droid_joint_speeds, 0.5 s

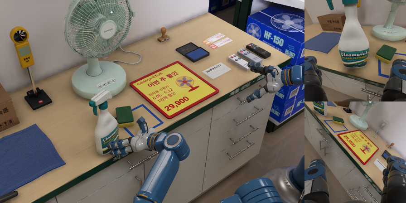R joints 20 0 -11 140 95 39 -86, 422 -243 1100, 78 44 -45, 61 -69 38, 115, tips 0 -72 116, 15 70 117, -15 70 117. L joints 68 87 84 133 8 -86 -13, 545 262 1030, 91 29 -31, 30 -95 0, 115, tips 0 82 109, 15 -80 111, -15 -80 111. Torso joints 198. Camera -249 735 1995, 60 -45 -66, -60 -80 -1

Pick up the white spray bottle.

[0.00, 0.00, 0.00, 0.00, 0.00, 0.00, 0.00, 0.00, 0.000, 0.000, 0.000, 0.000, 0.000, 0.000, 0.000, 0.000, 0.000, -0.08, 0.03, -0.04, -0.35, -0.03, 0.27, -0.02, 0.00, 0.000, -0.010, 0.006, 0.000, 0.005, 0.005, 0.000, 0.005, 0.005, -0.001]
